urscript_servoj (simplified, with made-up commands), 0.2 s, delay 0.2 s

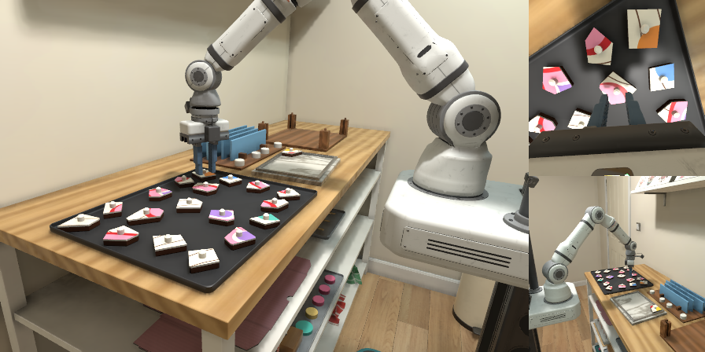R joints -18 38 96 0 46 42, 601 179 945, 0 0 -100, -40 -92 0, 26. Torso joints 538. Base. Camera 107 847 1200, 42 -85 -31, -89 -45 4
servoj([-0.3195, 0.6685, 1.6713, 0.0030, 0.8017, 0.7322])
rq_move(194)
set_torso([0.538])
set_base([0.000, 0.000, 0.0000])

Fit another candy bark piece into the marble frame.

servoj([-0.3194, 0.7018, 1.6759, 0.0031, 0.7642, 0.7403])
set_base([0.000, 0.000, 0.0003])
